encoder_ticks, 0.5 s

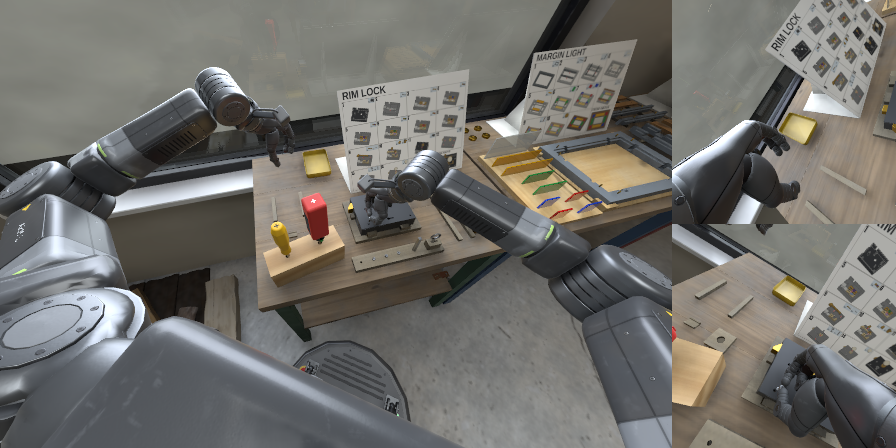R joints 72 14 -77 89 60 -69 42, 470 82 65, -25 6 -97, 80 57 -18, 0, tips 17 36 107, 19 54 108, 6 44 65, -10 41 58, -22 41 52. L joints 65 68 -53 107 61 -73 36, 516 354 173, 0 0 -100, -100 -1 0, 46, tips 15 -17 124, 23 -77 125, 6 -77 126, -10 -40 66, -22 -39 59. Torso joints 260. Base. Head 21 51. Camera 97 30 559, 54 22 -81, 36 -93 -2
2867,2207,1173,3066,2725,1258,2526,0,17,36,107,19,54,108,6,44,65,-10,41,58,-22,41,52,2792,2819,1450,3267,2747,1220,2460,46,15,-17,124,23,-77,125,6,-77,126,-10,-40,66,-22,-39,59,260,0,0,2048,2287,2625

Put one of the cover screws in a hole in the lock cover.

2876,2174,1173,3001,2790,1221,2475,0,18,39,105,19,51,106,6,44,65,-10,41,57,-21,41,52,2792,2819,1450,3267,2747,1220,2460,46,15,-17,124,23,-77,125,6,-77,126,-10,-41,66,-21,-40,59,260,0,0,2048,2286,2625
